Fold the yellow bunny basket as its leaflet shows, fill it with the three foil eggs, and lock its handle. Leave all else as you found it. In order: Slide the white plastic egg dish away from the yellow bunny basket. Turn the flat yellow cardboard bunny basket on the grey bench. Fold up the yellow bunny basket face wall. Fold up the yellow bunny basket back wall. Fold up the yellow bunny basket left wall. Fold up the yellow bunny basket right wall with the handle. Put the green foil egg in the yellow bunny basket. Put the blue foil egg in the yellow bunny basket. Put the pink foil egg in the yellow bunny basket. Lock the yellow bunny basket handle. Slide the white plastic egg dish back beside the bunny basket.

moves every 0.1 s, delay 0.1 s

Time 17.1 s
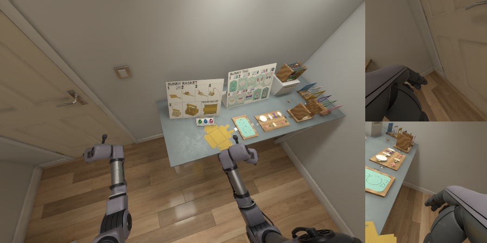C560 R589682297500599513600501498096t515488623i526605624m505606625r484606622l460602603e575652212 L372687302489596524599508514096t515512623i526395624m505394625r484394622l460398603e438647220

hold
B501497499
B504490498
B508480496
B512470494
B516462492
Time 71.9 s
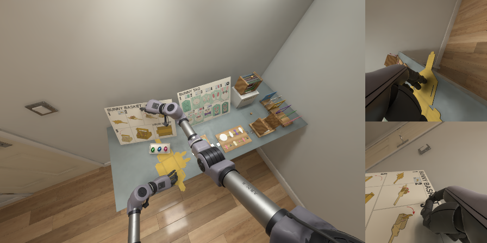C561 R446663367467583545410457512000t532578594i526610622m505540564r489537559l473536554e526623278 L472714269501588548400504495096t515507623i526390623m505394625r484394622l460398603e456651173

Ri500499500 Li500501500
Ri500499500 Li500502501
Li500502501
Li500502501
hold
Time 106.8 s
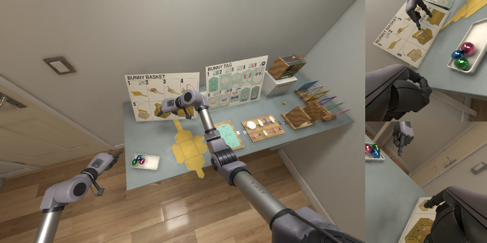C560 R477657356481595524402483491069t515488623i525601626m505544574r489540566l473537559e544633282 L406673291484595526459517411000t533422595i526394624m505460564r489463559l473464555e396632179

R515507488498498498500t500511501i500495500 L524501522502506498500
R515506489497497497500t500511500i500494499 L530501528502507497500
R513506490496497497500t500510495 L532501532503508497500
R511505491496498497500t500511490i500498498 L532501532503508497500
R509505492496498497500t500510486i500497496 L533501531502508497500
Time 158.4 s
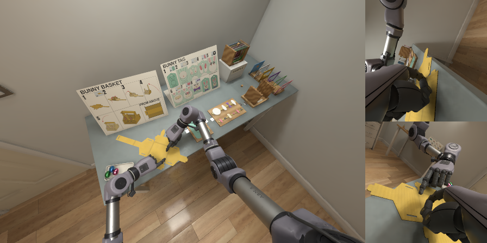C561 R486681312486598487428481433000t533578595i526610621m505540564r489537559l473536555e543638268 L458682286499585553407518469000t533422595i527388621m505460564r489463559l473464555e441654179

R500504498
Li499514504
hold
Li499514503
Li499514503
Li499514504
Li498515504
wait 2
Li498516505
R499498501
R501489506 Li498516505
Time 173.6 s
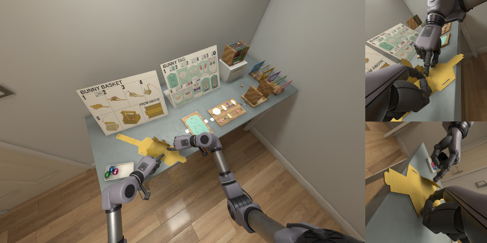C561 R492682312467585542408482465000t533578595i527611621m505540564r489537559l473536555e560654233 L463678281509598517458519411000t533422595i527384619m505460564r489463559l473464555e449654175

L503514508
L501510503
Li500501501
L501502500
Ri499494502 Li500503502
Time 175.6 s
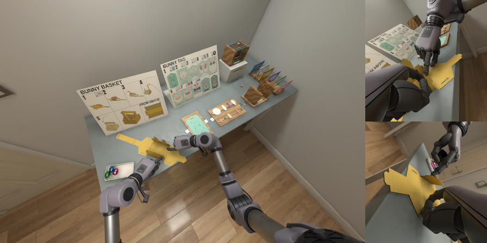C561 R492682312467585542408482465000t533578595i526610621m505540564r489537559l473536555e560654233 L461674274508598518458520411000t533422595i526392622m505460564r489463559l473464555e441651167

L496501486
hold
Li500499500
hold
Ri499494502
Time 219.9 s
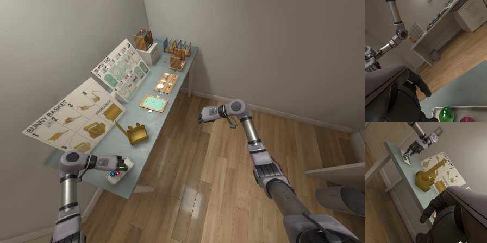C561 R529659341481595524402483492008t515530624i522562626m505544574r489540566l473538560e586639264 L413680282521597515403519512024t515480624i523427626m505456574r489460566l473463559e403639208

L501514499501500504500
L502517499500500504500
L501518500
L500516500
L499511500
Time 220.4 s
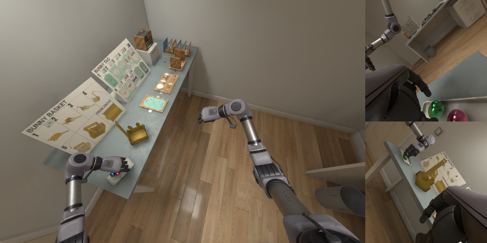C561 R529659341481595524402483492008t515530624i522562626m505544574r489540566l473538560e586639264 L414688282516598515402514512024t515480624i523427626m505456574r489460566l473463559e406641208

L500506500
hold
L500501500
hold
hold
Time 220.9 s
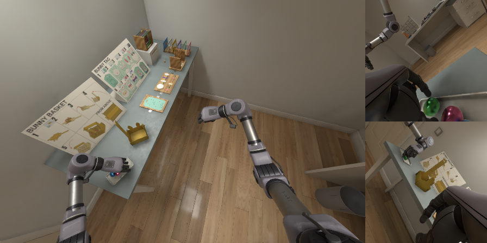C561 R529659341481595524402483492008t515530624i522562626m505544574r489540566l473538560e586639264 L413690282516598515402514512024t515480624i523427626m505456574r489460566l473463559e406641208

Lt500499500i500503499
Lt500495500i499507499
Li499506500
Lt500496500
Lt500496500i500504500
Lt500496500i500506500
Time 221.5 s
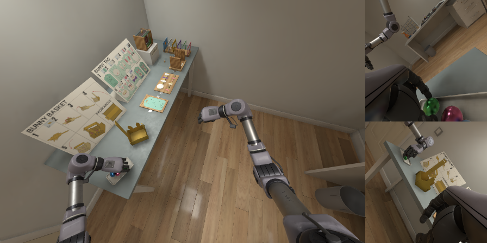C561 R529659341481595524402483492008t515530624i522562626m505544574r489540566l473538560e586639264 L414690282516598515402514512015t515475624i522433626m505456574r489460566l473463559e406641208

Lt500496500
Lt500499500i499506500
Lt500497499i499505498m500500499
Lt501492498i499509497m500500497r500500498l500499498
Lt501488497i499512496r500500497l500500497
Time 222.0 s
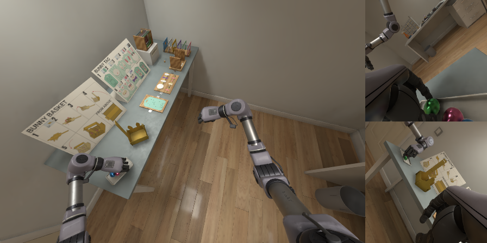C561 R529659341481595524402483492008t515530624i522562626m505544574r489540566l473538560e586639264 L414690282516597515402515512012t514473624i522436626m505456573r489460566l473462559e406641208

Lm500500497
Lt502489497i499512496m500500497r500500497l500500498
Li499512496m500500497r500500497l500500498
Lm500500497l500500498
Lm500500497r500500497l500500498
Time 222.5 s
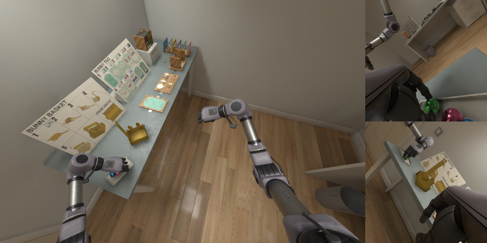C561 R529659341481595524402483492008t515530624i522562626m505544574r489540566l473538560e586639264 L414690282516597515402515512010t514471624i522437626m505456568r489460561l473462555e406641208

hold
Lt503489498m500500497r500499497l500499498
hold
hold
Lm500499498r500499499l500499499
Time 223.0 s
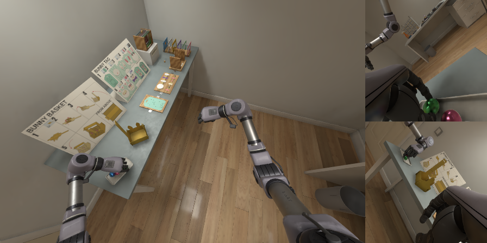C561 R529659341481595524402483492008t515530624i522562626m505544574r489540566l473538560e586639264 L413690282516597515402515512010t514471624i522437626m505456565r488459557l473461552e406641208

hold
hold
hold
hold
Lt504489497r500499499l500499499
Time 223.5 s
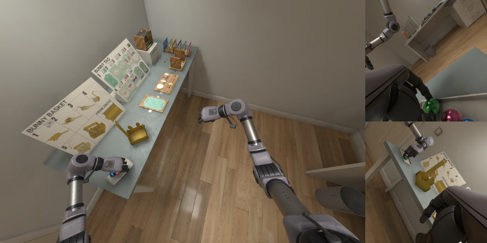C561 R529659341481595524402483492008t515530624i522562626m505544574r489540566l473538560e586639264 L413690282516597515402514512010t514471624i522437626m505455563r488458556l472461552e406641208

hold
hold
hold
hold
hold
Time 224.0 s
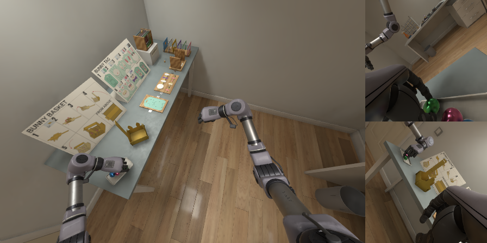C561 R529659341481595524402483492008t515530624i522562626m505544574r489540566l473538560e586639264 L413690282516597515402514512010t515471624i522437626m505455563r488457556l472460551e406641208

hold
hold
hold
hold
hold
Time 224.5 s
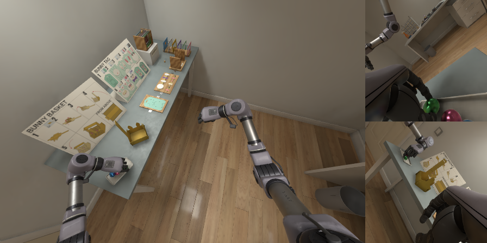C561 R529659341481595524402483492008t515530624i522562626m505544574r489540566l473538560e586639264 L413690282516597515402514512010t515471624i522437626m505455563r488457556l472460551e406641208

hold
hold
hold
hold
hold
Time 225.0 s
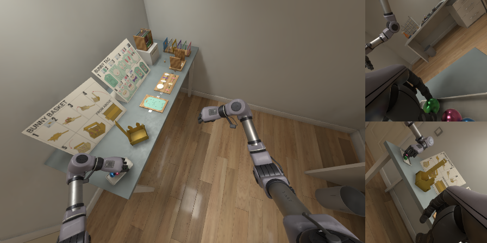C561 R529659341481595524402483492008t515530624i522562626m505544574r489540566l473538560e586639264 L413690282516597515402514512010t515471624i522437626m505455563r488457556l472460551e406641208

hold
hold
hold
hold
hold
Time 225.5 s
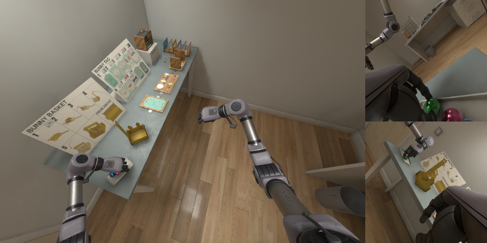C561 R529659341481595524402483492008t515530624i522562626m505544574r489540566l473538560e586639264 L413690282516597515402514512010t515471624i522437626m505455563r488457556l472460551e406641208

hold
hold
hold
hold
hold
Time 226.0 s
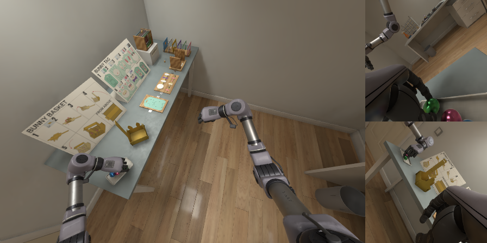C561 R529659341481595524402483492008t515530624i522562626m505544574r489540566l473538560e586639264 L413690282516597515402514512010t515471624i522437626m505455563r488457556l472460551e406641208

hold
hold
hold
hold
hold
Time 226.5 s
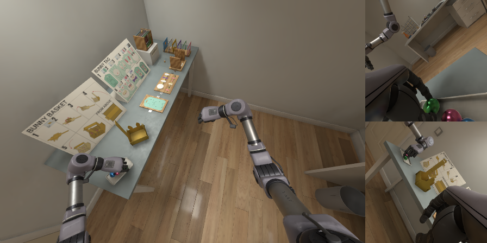C561 R529659341481595524402483492008t515530624i522562626m505544574r489540566l473538560e586639264 L413690282516597515402514512010t515471624i522437626m505455563r488457556l472460551e406641208

hold
hold
hold
hold
hold
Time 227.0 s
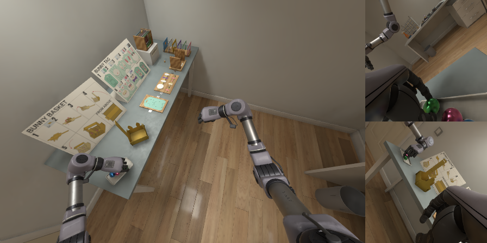C561 R529659341481595524402483492008t515530624i522562626m505544574r489540566l473538560e586639264 L413690282516597515402514512010t515471624i522437626m505455563r488457556l472460551e406641208

hold
Lt502489497
hold
hold
hold
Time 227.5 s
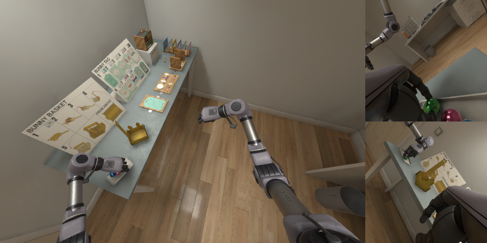C561 R529659341481595524402483492008t515530624i522562626m505544574r489540566l473538560e586639264 L413690282516597515402514512010t515471624i522437626m505455563r488457556l472460551e406641208

hold
hold
hold
hold
hold
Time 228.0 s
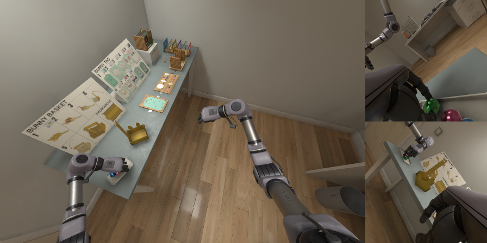C561 R529659341481595524402483492008t515530624i522562626m505544574r489540566l473538560e586639264 L413690282516597515402514512010t515471624i522437626m505455563r488457556l472460551e406641208

hold
hold
hold
L500500500
L499500501500497501500
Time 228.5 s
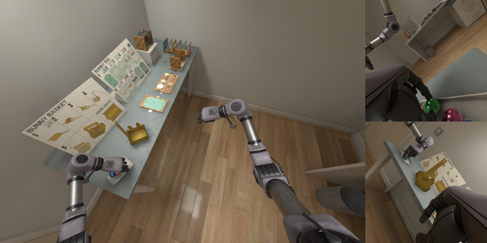C561 R529659341481595524402483492008t515530624i522562626m505544574r489540566l473538560e586639264 L413690282516597515402514512010t515471624i522437626m505455563r488457556l472460551e406641208

L498500502500495500500
L498500504500492500500
L497500506501489500500
L496500506501488500500
L496501506500488500500
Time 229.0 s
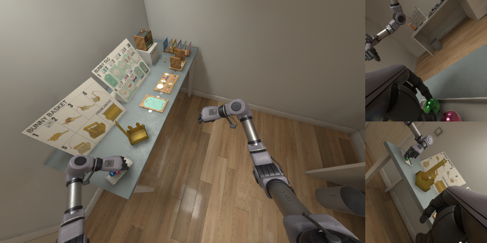C561 R529659341481595524402483492008t515530624i522562626m505544574r489540566l473538560e586639264 L412690284513597518401514496010t515471624i522437626m505455563r488457556l472460551e405641205

L497501506500490500500
L498501504500493500500
L499501502500496500500
hold
hold
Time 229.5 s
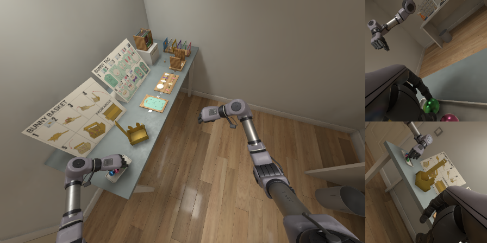C561 R529659341481595524402483492008t515530624i522562626m505544574r489540566l473538560e586639264 L411690286512598519402515485010t515471624i522437626m505455563r488457556l472460551e405641204

hold
hold
hold
Lt502491498i499509498
Lt501497499i500503499
Lt500501500i500499500
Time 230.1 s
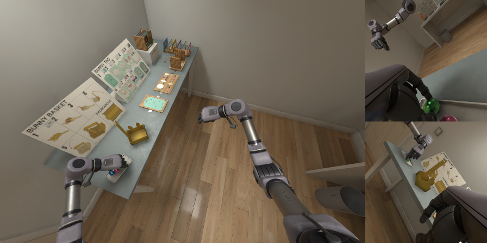C561 R529659341481595524402483492008t515530624i522562626m505544574r489540566l473538560e586639264 L411690286512598519402515485011t515472624i522437626m505455563r488457556l472460551e405641204

hold
Lt500501500i500499500
Li500499500
Lt500503500i500497500
Lt501507500i501492500m500501503r500501503l500501502
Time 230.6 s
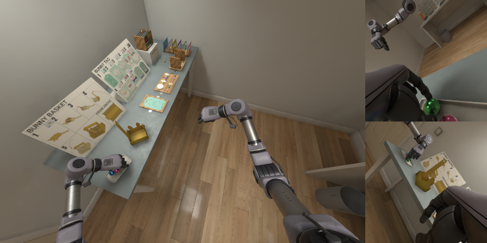C561 R529659341481595524402483492008t515530624i522562626m505544574r489540566l473538560e586639264 L411690286512598519402514485015t514474624i522434626m505455563r488457556l472460551e405641204

L500500500t501506500m500501507r500501505l500501504
Lt500503500i500496500m500502507r500501505l500501505
Lm500500506r500501506l500501505
Lt500499500i500501500m500500505r500501505l500501504
Lr500501504l500501503
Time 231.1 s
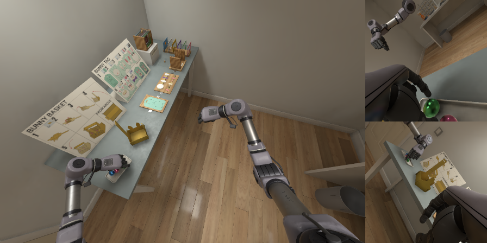C561 R529659341481595524402483492008t515530624i522562626m505544574r489540566l473538560e586639264 L411690286511598519402514485022t515480624i523428626m505457571r489459563l473461557e405641204

Lr500501502l500501502
hold
Lt500499500i500501500
L500498500t500496499i499504499
L500496500501498501500t500499500i500501500
L500497500502493502500
L500498499503488503500
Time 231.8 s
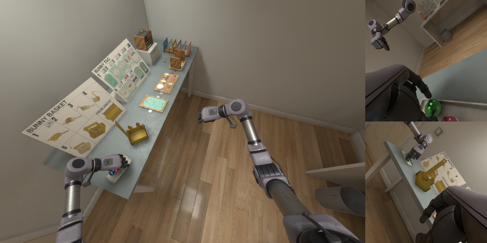C561 R529658341481595525402483492008t515530624i522562626m505544574r489540566l473538560e586639264 L411689286510597520402513482018t515477624i522431625m505457574r489460566l473463559e405641201

L500498498503486504500
L500499498504484504500
L501499499504484504500
L501499499504484504500
L501500500505484504500
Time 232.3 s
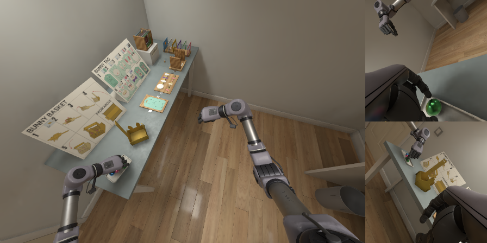C561 R529659341481595524402483492008t515530624i522562626m505544574r489540566l473538560e586639264 L410688286496596527410508456019t515478624i523430626m505457574r489460566l473463559e404641188

L501501499505484504500
L501500499504484504500
L502500499504484504500
L501502500503489503500
L501505500502494501500
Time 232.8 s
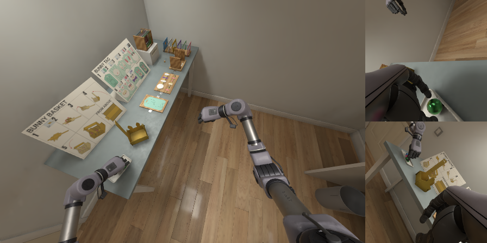C561 R529659341481595524402483492008t515530624i522562626m505544574r489540566l473538560e586639264 L410688286480593531427507432019t515478624i523430626m505457574r489460566l473463559e406641178

L500506500
L500506500
L500504500
hold
hold
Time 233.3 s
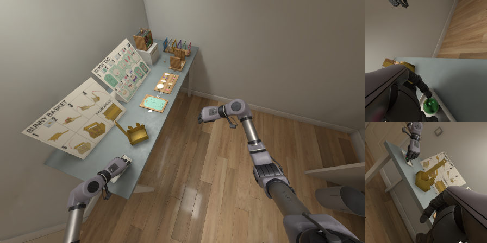C561 R529659341481595525402483492008t515530624i522562626m505544574r489540566l473538560e586639264 L410691286479593531429507430019t515478624i523430626m505457574r489460566l473463559e407642178

Lt500497500i500504500
Lt500496500i499505500
Lt500496500i499505500
Lt500496500i499505500
Lt500496500i500501500
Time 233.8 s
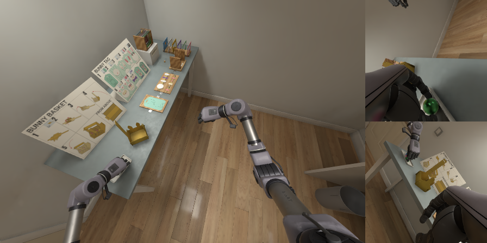C561 R529659341481595524402483492008t515530624i522562626m505544574r489540566l473538560e586639264 L410691286479593531429507430013t515474624i522435626m505457574r489460566l473463559e407642178

Lt501498500i500504499
Lt501494498i500508497m500500498r500500498l500500499
Lt501490497i499512496m500500497r500500497l500500497
Lt501489497m500500497r500500497
Lm500500497r500500497l500500498
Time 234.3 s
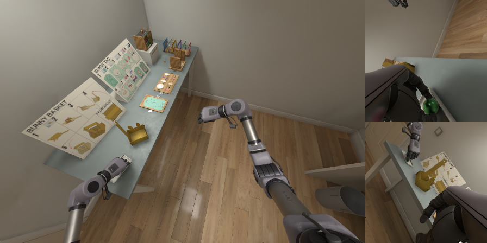C561 R529659341481595524402483492008t515530624i522562626m505544574r489540566l473538560e586639264 L410691286479593531429507430011t515473624i522437625m505457571r489460563l473463557e407642178

Lm500500497r500500497l500500498
Lm500500497r500500497l500500498
Lm500500497r500499497l500500498
L500497500
L500491500m500500497r500499498l500499498
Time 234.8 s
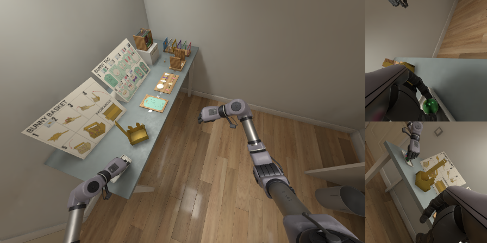C561 R529659341481595524402483492008t515530624i522562626m505544574r489540566l473538560e586639264 L410690286479593531429507430011t515472624i522437625m505457567r488459558l473463554e407641178

L502483497500500501500
L506476492m500499497r500499498l500499498
L510474493498502502500
L512476501496504503500
L514479513495505504500m500499499r500499499l500499499
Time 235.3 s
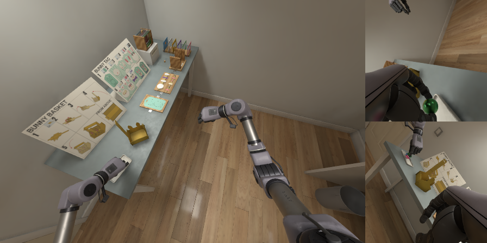C561 R529659341481595524402483492008t515530624i522562626m505544574r489540566l473538560e586639264 L414679284476593529427503432011t515472624i522437625m505456563r488458556l473461552e402638177

L514482522495506504500
L513486530495506504500
L512490536495505504500
L512492540495505505500
L511493542495506505500
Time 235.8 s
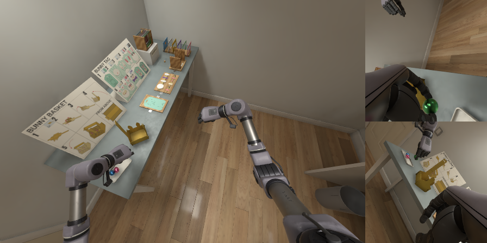C561 R529659341481595525402483492008t515530624i522562626m505544574r489540566l473538560e586639264 L421672300471593524420490440012t515472624i522437625m505455562r488457555l472460551e414646202

L508496542496505504500
L506498542496504504500
L504501543496504503500
L502503544497504503500
L499504538
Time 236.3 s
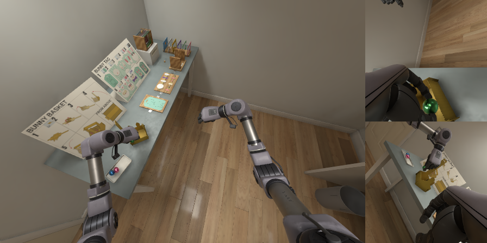C561 R529659341482595525402483492008t515530624i522562626m505544574r489540566l473538560e586639264 L424671322467592519417481448012t515472624i522437625m505455562r488457555l472460551e423644225

L498505528500501501500
L497504517
hold
L499501501
hold
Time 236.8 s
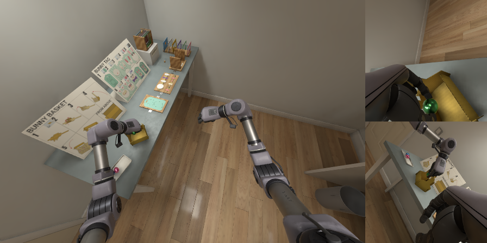C561 R529659341481595525402483492008t515530624i522562626m505544574r489540566l473538560e586639264 L424673332466592519416479450012t515472624i522437625m505455562r488457555l472460551e426639237

hold
hold
hold
L499500500
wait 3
L500506499
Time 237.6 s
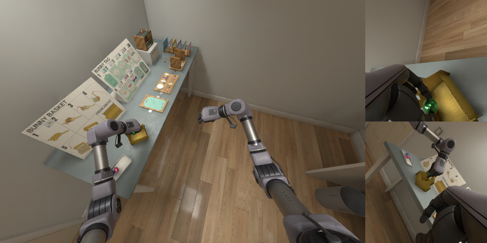C561 R529659341481595524402483492008t515530624i522562626m505544574r489540566l473538560e586639264 L423673332466592519416480449012t515472624i522437625m505455562r488457555l472460551e426639237

L499514499500499500500
L499522499
L500528499
L500528499
L500524499
